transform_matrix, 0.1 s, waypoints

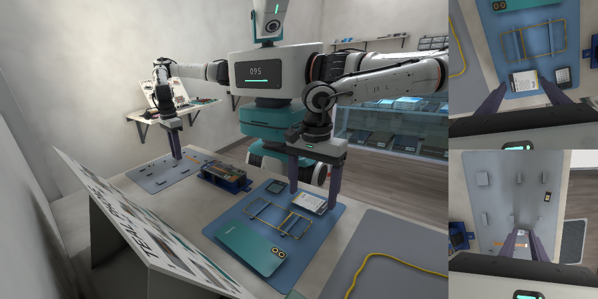R 379 -258 28, 0 0 -100, -18 -98 0, 32. L 328 300 32, 0 1 -100, -5 -100 -1, 93. Base. Camera 798 489 393, -63 -67 -40, -70 71 -10
right matrix: 0.983 -0.181 0.004 0.379 -0.181 -0.983 0.001 -0.258 0.004 -0.002 -1.000 0.028; gripper: 0.032
left matrix: 0.999 -0.054 -0.002 0.328 -0.054 -0.999 0.006 0.300 -0.002 -0.006 -1.000 0.032; gripper: 0.093
base: 0.000 0.000 0.000

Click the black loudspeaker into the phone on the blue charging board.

right matrix: 0.982 -0.187 0.002 0.379 -0.187 -0.982 0.001 -0.244 0.002 -0.001 -1.000 0.038; gripper: 0.023
left matrix: 0.999 -0.048 -0.004 0.327 -0.048 -0.999 0.000 0.300 -0.004 0.000 -1.000 0.033
